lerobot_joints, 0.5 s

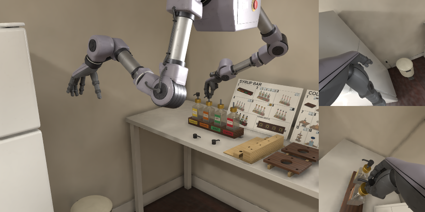R joints -32 37 96 0 -31 63, 316 -508 205, 9 7 -99, 86 -52 4, 14, tips 15 33 124, 22 63 125, 5 62 125, -12 42 57, -28 39 51. L joints -5 21 128 15 -84 13, 430 331 396, 0 0 -100, -100 0 0, 96, tips 15 12 123, 26 -105 124, 5 -106 125, -16 -106 122, -40 -102 103. Torso joints 732. Base. Camera -504 1157 703, 56 -78 -29, -82 -57 -4
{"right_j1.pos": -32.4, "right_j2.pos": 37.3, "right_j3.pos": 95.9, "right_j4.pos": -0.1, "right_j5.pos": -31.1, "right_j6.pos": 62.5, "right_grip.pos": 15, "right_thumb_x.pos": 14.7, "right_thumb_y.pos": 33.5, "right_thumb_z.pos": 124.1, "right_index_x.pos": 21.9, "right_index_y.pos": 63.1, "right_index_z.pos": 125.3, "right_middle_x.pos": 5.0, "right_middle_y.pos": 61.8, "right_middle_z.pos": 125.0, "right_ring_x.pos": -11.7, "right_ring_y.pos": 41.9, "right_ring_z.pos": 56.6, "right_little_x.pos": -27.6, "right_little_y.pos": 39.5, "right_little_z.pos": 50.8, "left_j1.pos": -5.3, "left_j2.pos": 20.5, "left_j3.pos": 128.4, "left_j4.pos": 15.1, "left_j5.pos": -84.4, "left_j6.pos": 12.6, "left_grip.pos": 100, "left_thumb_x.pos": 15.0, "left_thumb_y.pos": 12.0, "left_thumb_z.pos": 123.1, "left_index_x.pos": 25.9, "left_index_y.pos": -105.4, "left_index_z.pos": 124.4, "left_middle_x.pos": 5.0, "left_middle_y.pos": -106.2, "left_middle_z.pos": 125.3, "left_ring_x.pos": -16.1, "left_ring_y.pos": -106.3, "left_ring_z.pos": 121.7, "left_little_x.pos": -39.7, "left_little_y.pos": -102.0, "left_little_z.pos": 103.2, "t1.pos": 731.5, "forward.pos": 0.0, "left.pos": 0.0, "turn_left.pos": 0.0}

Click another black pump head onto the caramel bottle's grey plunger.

{"right_j1.pos": -32.4, "right_j2.pos": 37.3, "right_j3.pos": 95.9, "right_j4.pos": 0.0, "right_j5.pos": -31.0, "right_j6.pos": 62.5, "right_grip.pos": 17, "right_thumb_x.pos": 14.8, "right_thumb_y.pos": 31.8, "right_thumb_z.pos": 124.2, "right_index_x.pos": 21.9, "right_index_y.pos": 64.1, "right_index_z.pos": 125.3, "right_middle_x.pos": 5.0, "right_middle_y.pos": 62.7, "right_middle_z.pos": 124.9, "right_ring_x.pos": -11.7, "right_ring_y.pos": 41.3, "right_ring_z.pos": 57.1, "right_little_x.pos": -27.7, "right_little_y.pos": 38.9, "right_little_z.pos": 50.5, "left_j1.pos": -5.3, "left_j2.pos": 20.5, "left_j3.pos": 128.4, "left_j4.pos": 15.1, "left_j5.pos": -84.4, "left_j6.pos": 12.7, "left_grip.pos": 100, "left_thumb_x.pos": 15.0, "left_thumb_y.pos": 11.9, "left_thumb_z.pos": 123.1, "left_index_x.pos": 25.9, "left_index_y.pos": -105.4, "left_index_z.pos": 124.4, "left_middle_x.pos": 5.0, "left_middle_y.pos": -106.2, "left_middle_z.pos": 125.3, "left_ring_x.pos": -16.1, "left_ring_y.pos": -106.3, "left_ring_z.pos": 121.7, "left_little_x.pos": -39.7, "left_little_y.pos": -102.0, "left_little_z.pos": 103.2, "t1.pos": 731.5, "forward.pos": 0.1, "left.pos": 0.0, "turn_left.pos": 0.0}
